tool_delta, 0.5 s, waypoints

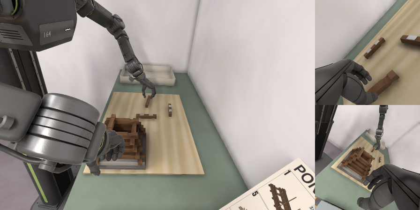R -101 314 255, 0 100 0, 13 0 99, 28, tips 13 19 105, 18 60 106, 3 59 105, -11 60 102, -23 61 92. L -19 504 923, 0 100 0, -99 0 11, 26, tips 13 -20 105, 18 -59 106, 3 -59 105, -11 -59 102, -23 -61 92. Base. Camera 556, 4 52 85, 100 -8 0

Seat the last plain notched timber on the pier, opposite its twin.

R500500500500500500499t500501500i500500500m500500501r500500500l500499500 L502500525500500500474t500489500i500510500m500509500r500510500l500511500 B500500500
